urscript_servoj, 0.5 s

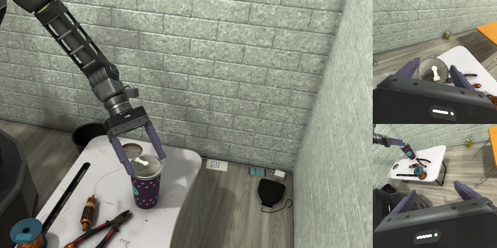R joints -1 9 -9 127 46 48 72, 441 -70 466, 16 76 -63, 93 -33 -16, 110. L joints 66 4 3 125 82 33 48, 415 549 412, 76 8 -64, 11 -99 1, 89. Torso joints 18. Camera 1058 241 1073, -67 45 -60, 53 85 4
servoj([-0.0197, 0.1498, -0.1581, 2.2200, 0.8051, 0.8436, 1.2542]) # right
rq_move(0) # right
servoj([1.1511, 0.0637, 0.0548, 2.1740, 1.4379, 0.5776, 0.8367]) # left
rq_move(48) # left
set_torso([0.018])

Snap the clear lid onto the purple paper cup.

servoj([-0.0204, 0.1495, -0.1579, 2.2192, 0.8040, 0.8438, 1.2565]) # right
servoj([1.1514, 0.0864, 0.0544, 2.1835, 1.4959, 0.5656, 0.7699]) # left
rq_move(66) # left
